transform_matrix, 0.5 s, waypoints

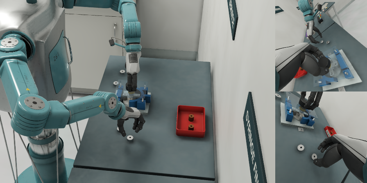R 444 -220 49, 0 0 -100, 77 64 0, 35, tips 15 22 124, 24 72 125, 6 72 125. L 420 2 98, 0 0 -100, -24 97 0, 36, tips 15 -20 125, 24 -72 126, 7 -72 125. Base. Camera 600 -1296 1062, -9 79 -61, 99 12 0
right matrix: -0.640 0.769 0.004 0.444 0.769 0.640 0.001 -0.220 -0.001 0.004 -1.000 0.049; gripper: 0.035; thumb: 0.015 0.022 0.124; index: 0.024 0.072 0.125; middle: 0.006 0.072 0.125
left matrix: -0.971 -0.240 -0.004 0.420 -0.240 0.971 -0.001 0.002 0.004 0.000 -1.000 0.098; gripper: 0.036; thumb: 0.015 -0.020 0.125; index: 0.024 -0.072 0.126; middle: 0.007 -0.072 0.125
base: 0.000 0.000 0.000

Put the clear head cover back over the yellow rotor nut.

right matrix: -0.640 0.769 0.004 0.443 0.769 0.640 0.002 -0.220 -0.001 0.004 -1.000 0.049; thumb: 0.015 0.022 0.125; middle: 0.006 0.071 0.125
left matrix: -0.967 -0.254 -0.003 0.421 -0.254 0.967 -0.002 0.002 0.004 -0.001 -1.000 0.094; gripper: 0.021; thumb: 0.017 -0.039 0.121; index: 0.023 -0.062 0.124; middle: 0.006 -0.063 0.122
